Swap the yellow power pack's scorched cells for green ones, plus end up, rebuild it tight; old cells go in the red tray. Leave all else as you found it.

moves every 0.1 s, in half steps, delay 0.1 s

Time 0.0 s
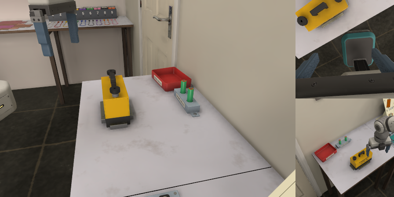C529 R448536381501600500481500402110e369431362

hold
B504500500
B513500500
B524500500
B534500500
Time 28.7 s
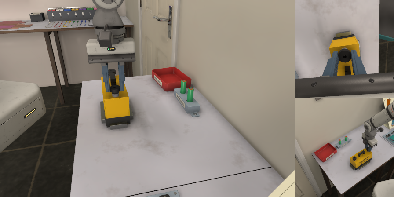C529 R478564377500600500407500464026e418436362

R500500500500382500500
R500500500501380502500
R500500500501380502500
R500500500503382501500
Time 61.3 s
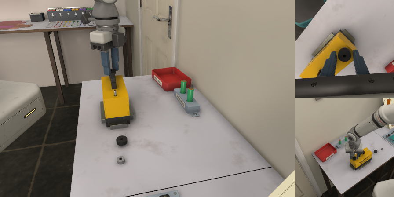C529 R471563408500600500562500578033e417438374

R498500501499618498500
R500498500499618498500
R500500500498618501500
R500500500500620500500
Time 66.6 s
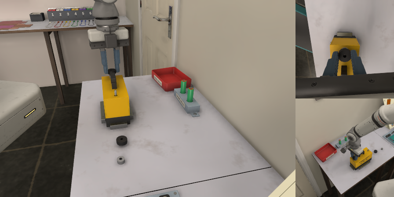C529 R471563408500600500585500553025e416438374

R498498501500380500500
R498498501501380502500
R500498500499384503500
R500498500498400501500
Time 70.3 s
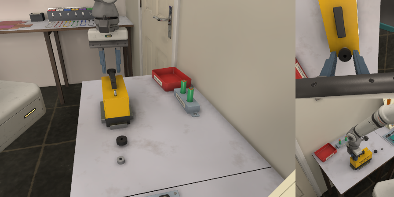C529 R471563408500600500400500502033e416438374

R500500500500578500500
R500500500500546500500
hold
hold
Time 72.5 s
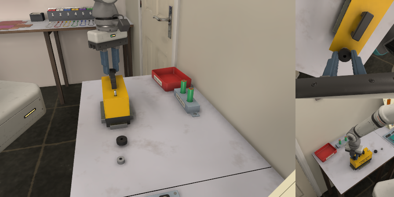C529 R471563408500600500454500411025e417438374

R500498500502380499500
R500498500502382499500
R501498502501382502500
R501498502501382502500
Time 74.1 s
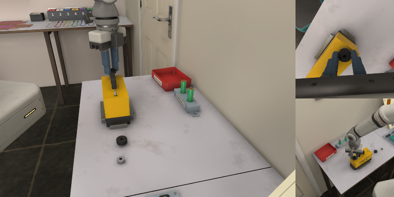C529 R471563408500600500538500593025e416438374

R500498500500400500500
R500498500501422502510
R500498500501454502508
hold
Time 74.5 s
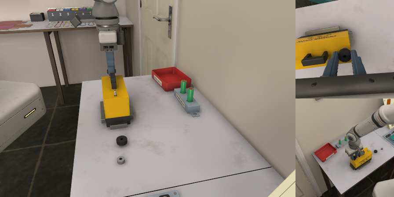C529 R471563408500600500472500596030e416438374

hold
hold
hold
R498500501500528500500
R498500501499558498500
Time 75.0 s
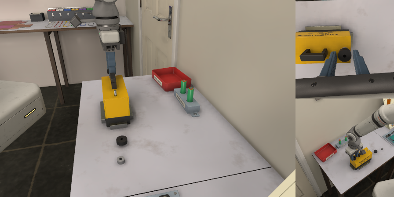C529 R471563408500600500472500596033e416438374

R500500500499588498500
R500500500500606500500
R500500500500616500500
R500500500500618500500
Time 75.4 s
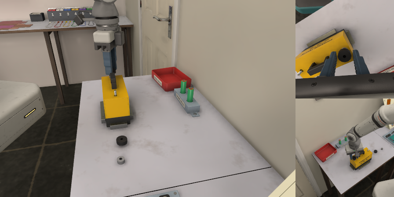C529 R471563408500600500535500594033e416438374

R500500500498618501500
R500500500498620501500
R500500500497620499500
R500500500499618498500
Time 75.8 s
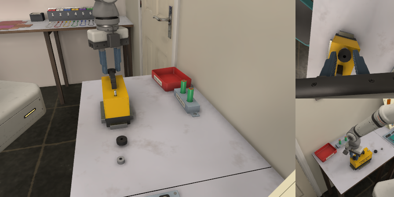C529 R471563408499600500593500536033e416438374

R500498500499618498500
R500500500500618500500
R500500500500618500500
R500500500500618500500
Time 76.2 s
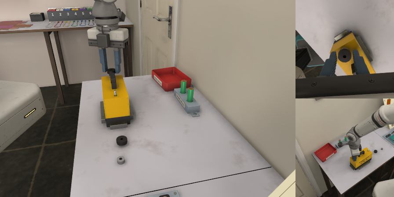C529 R471563408500600500590500456033e416438374

R500498500500620500500
R500500500500620500500
R499500498498618501500
R500500500498618501500
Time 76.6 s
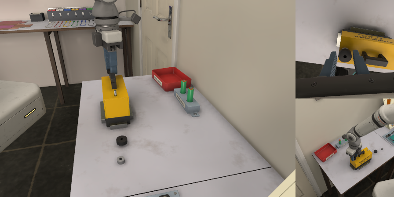C529 R471563408500600500527500404033e416438374

R500500500499618498500
R500500500499618498500
R500498500500618500500
R500498500500618500500
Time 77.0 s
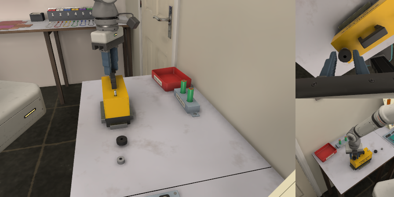C529 R471563408500600500448500415033e416438374

R500500500500618500500
R498500501499620498500
R500500500498620501500
R500500500500616500500
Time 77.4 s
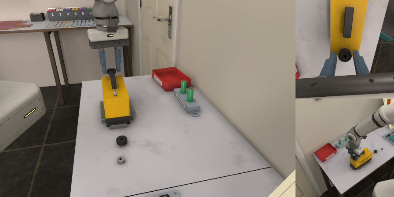C529 R471563408500600500402500482033e416438374

R500500500500600500500
R500500500499578498500
R500500500500544500500
R500500500500518500500
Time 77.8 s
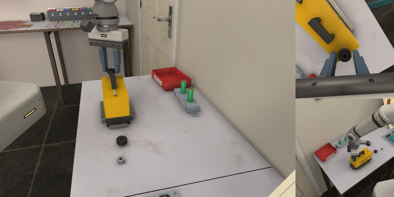C529 R471563408500600500410500544033e416438374

hold
R500498500500500500467
R500500500500498500500
R500500500
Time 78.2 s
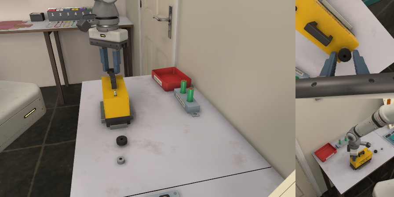C529 R471563408500600500412500548028e416438374

hold
hold
hold
R500500500500474500500
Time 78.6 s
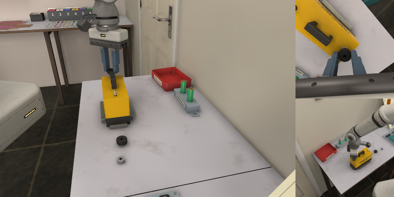C529 R471563408500600500412500547025e416438374

R500500500500444500500
R500500500500414500500
R500500500500398500500
R500500500500388500500
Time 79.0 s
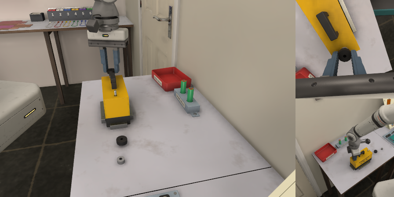C529 R471563408500600500400500496025e416438374

R500500500501386502500
R500500500501386502500
R500500500501386502500
R500500500500386500500
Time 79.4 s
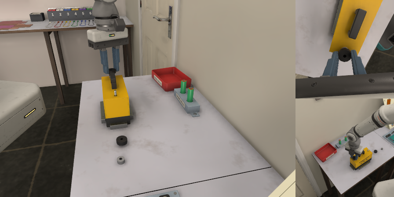C529 R471563408500600500433500425025e416438374

R502500499502386499500
R502500499503386501500
R500500500501386502500
R501500502500386500500
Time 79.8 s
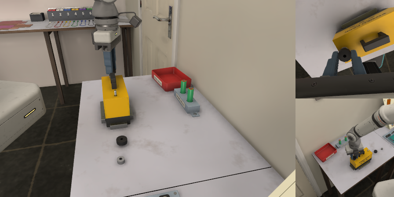C529 R471563408500600500507500400025e416438374

R501500502502386499500
R501500502503386501500
R501500502501386502500
R501500502501386502500
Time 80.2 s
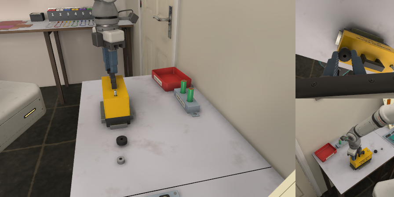C529 R471563408500600500577500436025e416438374

R501500502503386501500
R501500502503386501500
R501500502501390502500
R501500502500404500500
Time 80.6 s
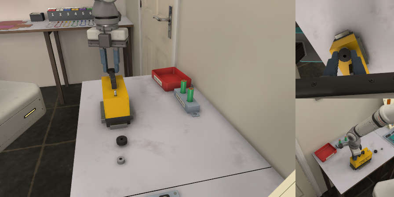C529 R471563408500600500600500509025e416438374

R500500500500424500500
R498496501502456499500
R500494500
R500494500500498500500
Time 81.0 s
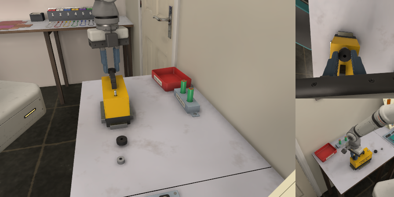C529 R471562408500600500590500544025e416437374

hold
hold
hold
R498492501
R499486503500502500500
